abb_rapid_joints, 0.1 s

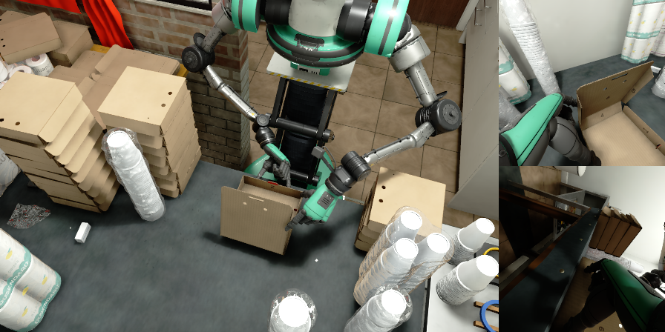R joints 17 41 -76 107 -64 -28 21, 376 -3 27, 93 2 -37, -3 100 0, 72, tips 15 -12 123, 15 106 124, 6 44 74, -10 40 66, -21 39 60. L joints 40 47 -45 103 57 -52 46, 533 112 189, -4 -50 -86, -100 8 0, 72, tips 15 12 123, 15 -106 123, 7 -43 74, -10 -40 66, -21 -39 59. Torso joints 333. Base. Camera 1053 185 1192, -51 -21 -83, -35 94 -2
T_ROB_R: MoveAbsJ [17.0,41.0,-76.0,106.6,-63.8,-28.0,21.5], vmax, fine, tool0;
T_ROB_R: g_MoveTo 72.0;
T_ROB_R: Set_thumb [14.9,-12.2,122.8];
T_ROB_R: Set_index [14.8,106.0,123.5];
T_ROB_R: Set_middle [6.2,43.5,74.2];
T_ROB_R: Set_ring [-9.8,40.1,66.3];
T_ROB_R: Set_little [-21.2,39.0,59.7];
T_ROB_L: MoveAbsJ [40.2,47.2,-45.0,102.8,57.4,-51.7,45.6], vmax, fine, tool0;
T_ROB_L: g_MoveTo 72.0;
T_ROB_L: Set_thumb [15.0,12.2,122.9];
T_ROB_L: Set_index [14.9,-106.2,123.4];
T_ROB_L: Set_middle [6.5,-43.4,74.2];
T_ROB_L: Set_ring [-10.0,-40.3,65.7];
T_ROB_L: Set_little [-21.0,-39.0,59.3];
Set_torso [333.2];
Set_base [0.0,0.0,0.0];

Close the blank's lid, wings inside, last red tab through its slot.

T_ROB_R: MoveAbsJ [17.0,41.0,-76.0,106.6,-63.7,-28.0,21.4], vmax, fine, tool0;
T_ROB_R: g_MoveTo 71.9;
T_ROB_R: Set_thumb [15.0,-12.0,122.7];
T_ROB_R: Set_index [14.8,105.5,123.9];
T_ROB_R: Set_middle [6.2,43.5,74.1];
T_ROB_R: Set_ring [-9.9,40.5,65.8];
T_ROB_R: Set_little [-20.8,39.0,59.3];
T_ROB_L: MoveAbsJ [35.5,51.1,-44.3,109.9,55.0,-50.6,49.6], vmax, fine, tool0;
T_ROB_L: g_MoveTo 71.9;
T_ROB_L: Set_thumb [15.0,12.3,122.9];
T_ROB_L: Set_index [15.1,-105.5,123.9];
T_ROB_L: Set_middle [6.5,-43.4,74.3];
T_ROB_L: Set_little [-21.3,-38.9,58.6];
Set_base [0.0,-0.1,0.0];
